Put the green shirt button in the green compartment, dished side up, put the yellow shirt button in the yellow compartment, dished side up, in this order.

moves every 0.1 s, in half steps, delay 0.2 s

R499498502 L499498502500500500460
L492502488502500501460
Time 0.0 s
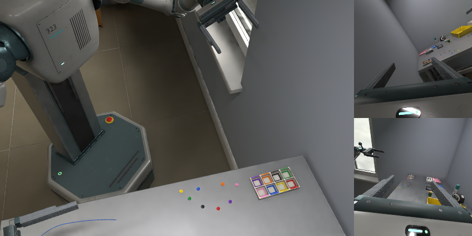C553 R448675303593507537537503407128e343718334 L547665448538507408415542468128e496716570

L483506467505498507460
L471512435509496511460
L461518408513494516463
L454524389517492520500
L449528379519492521500
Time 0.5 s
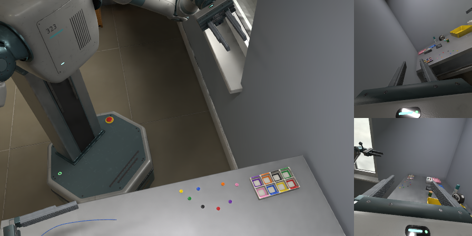C553 R448675303593507537537503407128e343718334 L544667442539511409414539468036e499717565

L446530376520492523500
L446534376520492523500
L446536376520492523500
L447540378520492523500
L446542379520492520500
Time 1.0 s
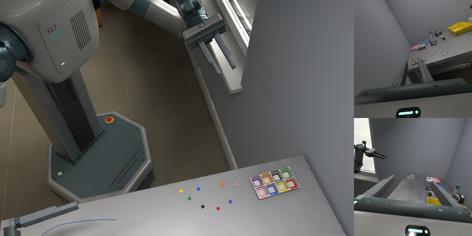C553 R448675303593507537537503407128e343718334 L535673418541528413410530467036e511721533

L446546379520492520500
L447548381519492521500
L447550381520492523500
L449552382520492523500e500462381
L449552382520494523500e521436402
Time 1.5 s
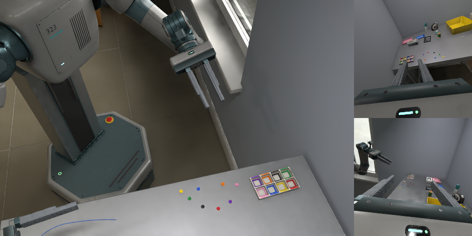C553 R448675303593507537537503407128e343718334 L525683394540545420409521466036e513720499

L452556384519492521500e537416421
L453560386519492521500e538408425
L455564387519492521500e528410424
L456566388519494524500e502432412
L459572391519494524500
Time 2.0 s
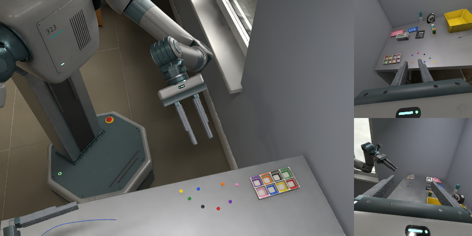C553 R448675303593507537537503407128e343718334 L515694370537561430408513463036e516709478

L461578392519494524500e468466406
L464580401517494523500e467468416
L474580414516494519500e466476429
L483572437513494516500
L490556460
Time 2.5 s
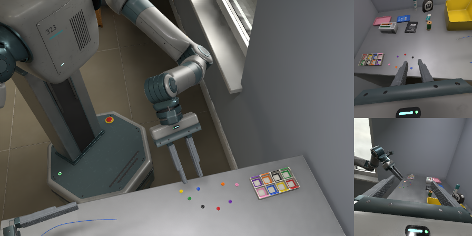C553 R448675303593507537537503407128e343718334 L508709348530575440409504460036e514699461

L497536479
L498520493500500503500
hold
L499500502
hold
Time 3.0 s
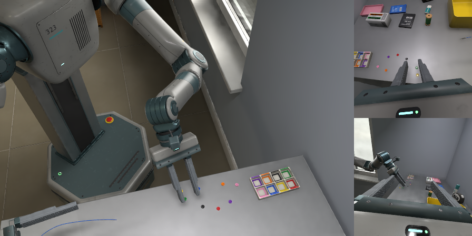C553 R448675303593507537537503407128e343718334 L506718341527579445409501458036e509698454

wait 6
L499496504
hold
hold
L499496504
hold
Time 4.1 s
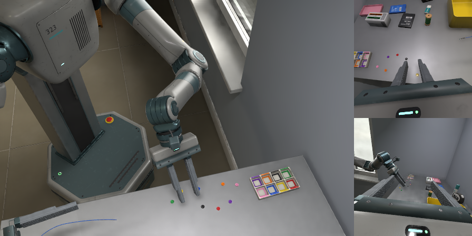C553 R448675303593507537537503407128e343718334 L506718341526579444409500458036e509698454

hold
L497496503
L483494498
L463492494
L442494487e481494473
L434500485499500502500e488482471
L448510487e493484478
L468516491
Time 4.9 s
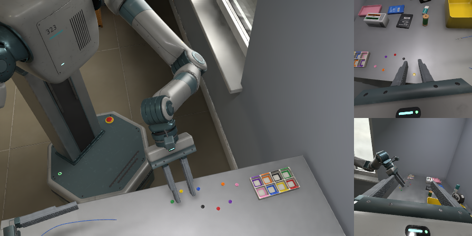C553 R448675303593507537537503407128e343718334 L502718340526579444409500458036e508698452

L485514495
hold
hold
hold
hold
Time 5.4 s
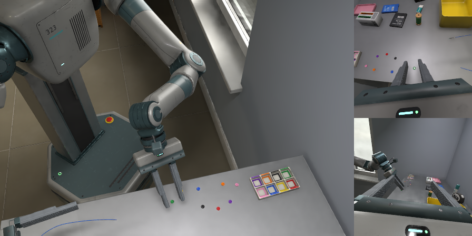C553 R448675303593507537537503407128e343718334 L495720338526579444409500458036e507697450

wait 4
L498508506500500500483
L495516509
L495522509
L496518507
L498514506
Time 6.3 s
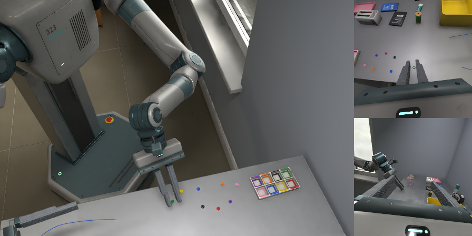C553 R448675303593507537537503407128e343718334 L495722338526579444409500458019e507697450

L497508503
L499506502
hold
hold
hold
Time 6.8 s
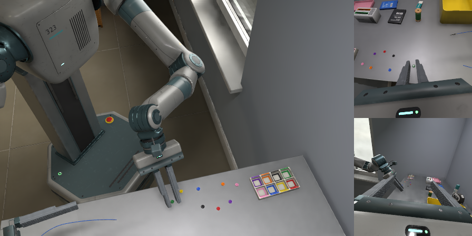C553 R448675303593507537537503407128e343718334 L495724339526579444409500458019e506699451

hold
L499504502500500500497
L499504502500500500496
hold
L499504502502500501497
hold
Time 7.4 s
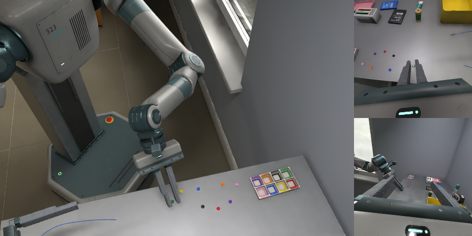C553 R448675303593507537537503407128e343718334 L495724339526578444409500458015e506699452

L499504502502500501497
hold
L499504502500500500497
hold
hold
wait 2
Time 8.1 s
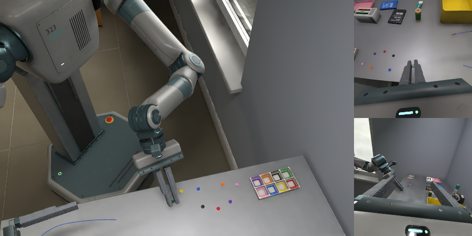C553 R448675303593507537537503407128e343718334 L494724339526579444409500458010e506699451

L499496502
L503484503
L516470506500494500500
L536456513500488500500
L571454525500482500500
L602458535500476500500
L628466542500472500500
L638474545500470500500e547464538
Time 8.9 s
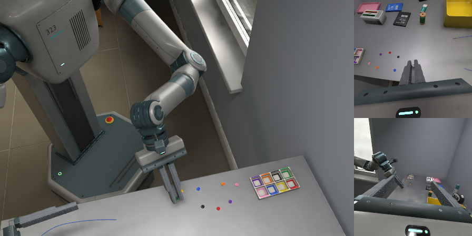C553 R448675303593507537537503407128e343718334 L499719340529579446412500453010e508696451

L641482545500468500500e551456542
L642486546498468499500
L642490546498468499500
L641494548498470499500
L641496548500470500500
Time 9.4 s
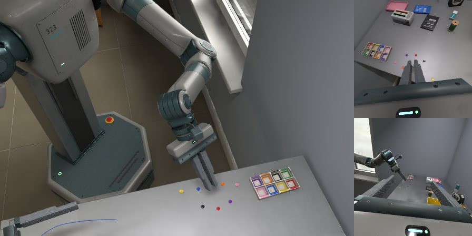C553 R448675303593507537537503407128e343718334 L525714348539579452422500437010e517689458

L641500548500470500500
L642502546500468500500
L641504545498468499500
L631506541500472497500e519466511
L615510538500476497500e519462509
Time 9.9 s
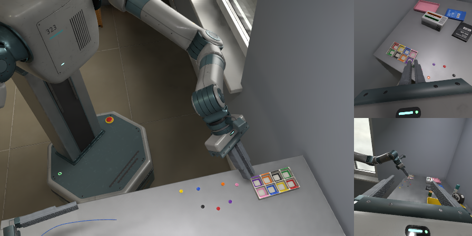C553 R448675303593507537537503407128e343718334 L553714357547579461437500422010e522685464

L587512530500482497500
L560510523498488499500
L532508512
L515502507
hold
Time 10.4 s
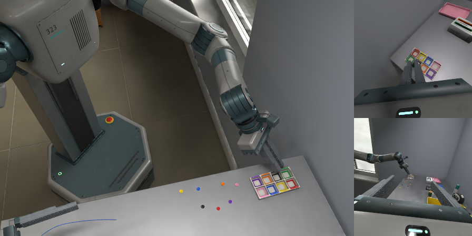C553 R448675303593507537537503407128e343718334 L574717363554579469450500413010e526680467

hold
hold
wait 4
L517500493
L532502485
L537508482
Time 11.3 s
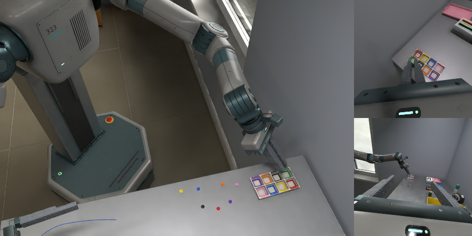C553 R448675303593507537537503407128e343718334 L576717364554578469451500413010e526680467

L532514485
L521516491
L510516498
L503512500
hold
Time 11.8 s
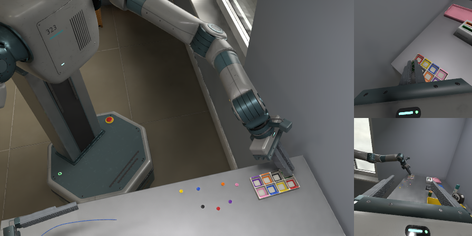C553 R448675303593507537537503407128e343718334 L582719360554579470451500413010e524678463

L500502503
L500500503500500500504
hold
hold
hold
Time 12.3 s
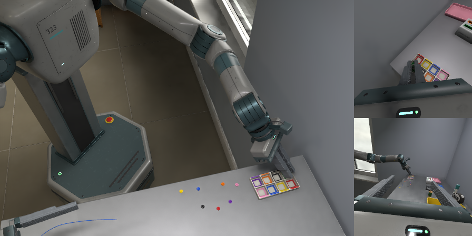C553 R448675303593507537537503407128e343718334 L582721360554578469451500413014e524679463

L499486504
L495476503
L480464501500504500500
L456462496500510500522
L421464490500516500500
L391470488500522500500
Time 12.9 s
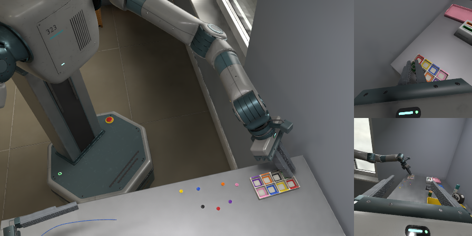C553 R448675303593507537537503407128e343718334 L582719360554578469451500413014e524678463

L370478485500526500500
L360486485502528501500
L357490485502528501500
L356492484500528503500
L354496482500528503500
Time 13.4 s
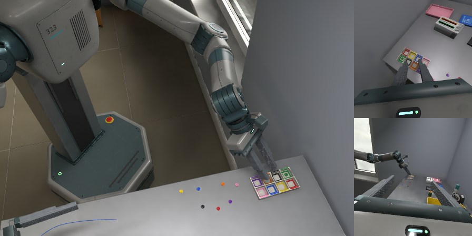C553 R448675303593507537537503407128e343718334 L562713357550578462439500421036e525680466

L354500482500528503500
L354502482502528501500
L355504481502528501500
L355508481502530501500
L358512481502528501500
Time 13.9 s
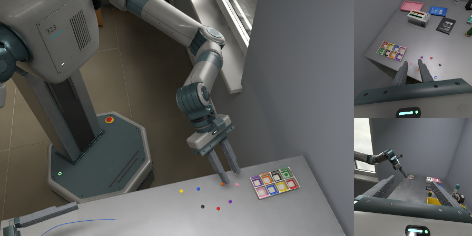C553 R448675303593507537537503407128e343718334 L534713354541579454425500434036e523684465

L370518483502526501500
L382522483499524502500
L415524488499518502500
L444524491
L473516495
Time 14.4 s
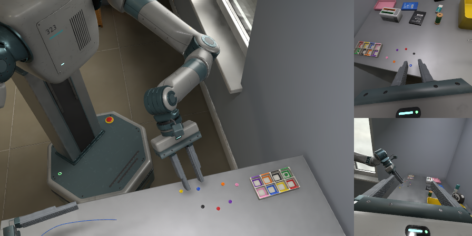C553 R448675303593507537537503407128e343718334 L508716349532579448414500448036e518688459

hold
L496502502
hold
hold
hold
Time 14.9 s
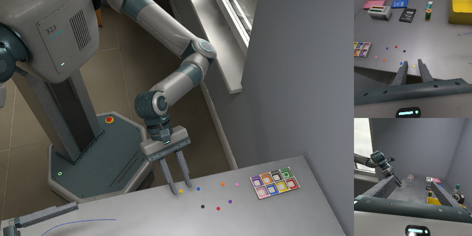C553 R448675303593507537537503407128e343718334 L501719348529579446412500452036e516690458

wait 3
L501508498500500500483
L503518497
L503522497
L503520500
L502514501
L500510503
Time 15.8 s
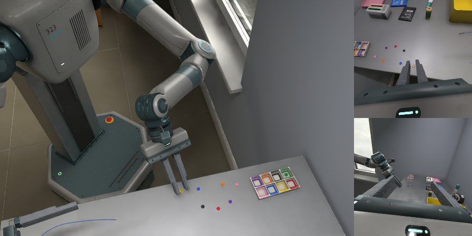C553 R448675303593507537537503407128e343718334 L501722347529579446412500452019e516691458

L500506503
hold
hold
hold
hold
L499502502500500500497
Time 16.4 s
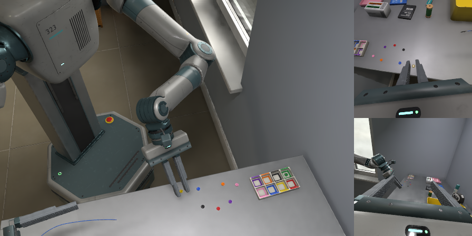C553 R448675303593507537537503407128e343718334 L501724347529579446412500452019e515692458

hold
L499502502500500500497
hold
L499502502500502500497
hold
L499502502500500500497
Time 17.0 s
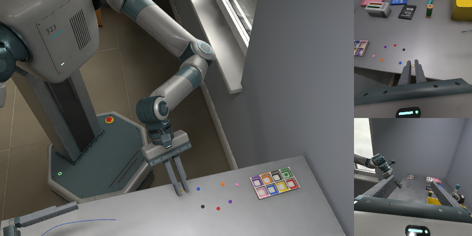C553 R448675303593507537537503407128e343718334 L501724347529579446412500452013e515692458

hold
hold
hold
L499492502
L502480501
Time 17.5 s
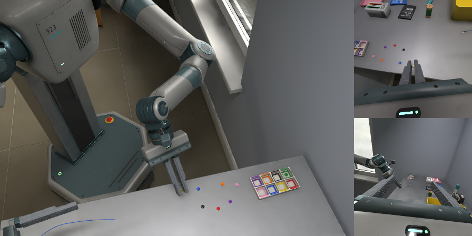C553 R448675303593507537537503407128e343718334 L501724347529579446412500452010e515692458

L513466503500496500500
L532452506500490500500
L567452511500480500500
L600456513500474500500
L624466515500470500500
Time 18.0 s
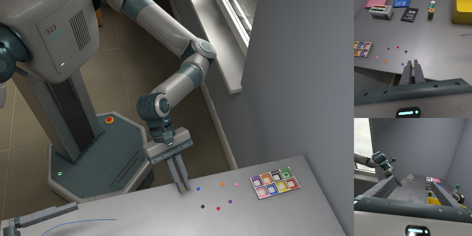C553 R448675303593507537537503407128e343718334 L504719347531579447413500450010e516690458

L634474516498468499500
L639482517498468499500
L639488517498466499500
L640492518498466499500
L640496518498466499500
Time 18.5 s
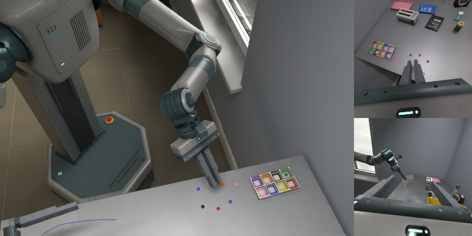C553 R448675303593507537537503407128e343718334 L528714349541579454425500434010e520684460

L640498518498468499500
L636504517498468499500
L626508516500470497500
L612510514500474497500e502464483
L586512511500480497500e500468487
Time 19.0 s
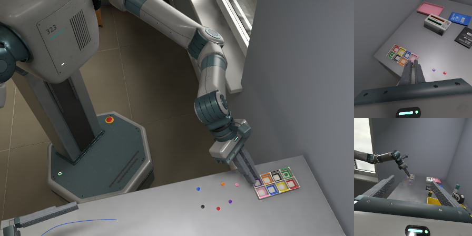C553 R448675303593507537537503407128e343718334 L556714352550579464442500419010e522680460

L559512508
L532508506498494499500
hold
hold
hold
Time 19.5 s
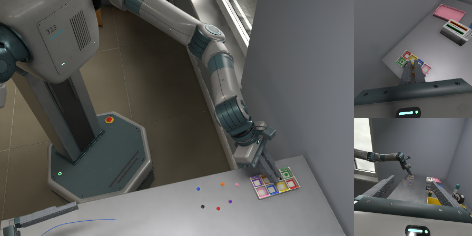C553 R448675303593507537537503407128e343718334 L570717354554579470451500413010e522675458

hold
L499498502
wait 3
L517500493
L534504485
L541510483
L534514485
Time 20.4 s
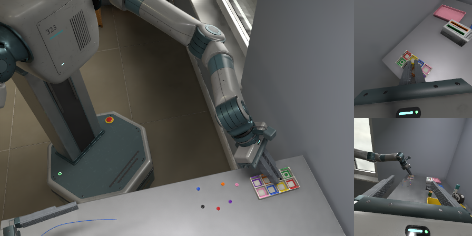C553 R448675303593507537537503407128e343718334 L570717353554578470451500413010e522675458

L522516493
L511514496
L503512500
hold
hold
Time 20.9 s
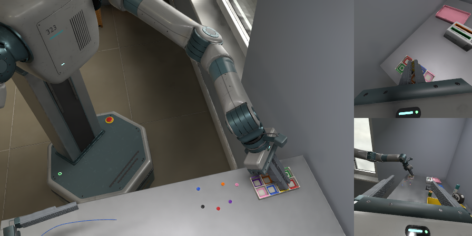C553 R448675303593507537537503407128e343718334 L577720350554579470451500413010e520674453

L500500503500500500504
L500498503
hold
hold
L500486503
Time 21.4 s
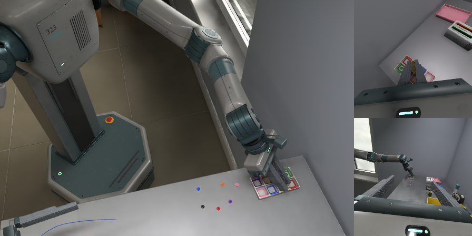C553 R448675303593507537537503407128e343718334 L577721350554579470451500413014e519674453

L497472503
L492446506
L485424508498500499540
L478406510498500499540
L475398510500500500540
L477404509500500500536
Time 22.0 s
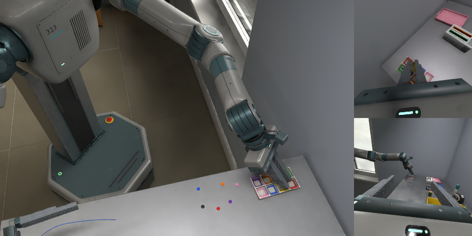C553 R448675303593507537537503407128e343718334 L576715350554578470451500413026e520671454

L479420509
L486446507
hold
hold
hold
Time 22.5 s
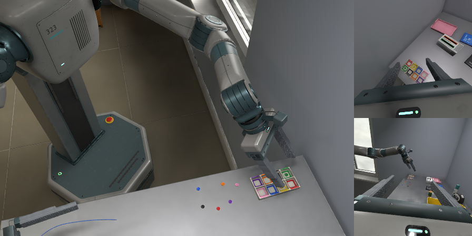C553 R448675303593507537537503407128e343718334 L572698351555578469451500413090e523664455

hold
hold
hold
hold
hold
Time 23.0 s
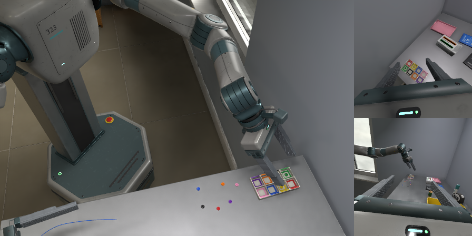C553 R448675303593507537537503407128e343718334 L572697352555578470451500413090e523663455

hold
hold
hold
hold
hold
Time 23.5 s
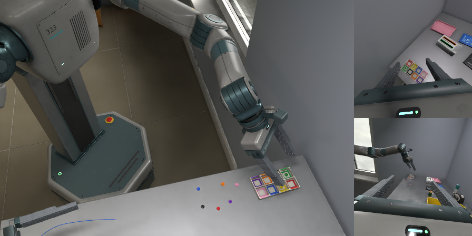C553 R448675303593507537537503407128e343718334 L572697352555578470451500413090e523663455

done
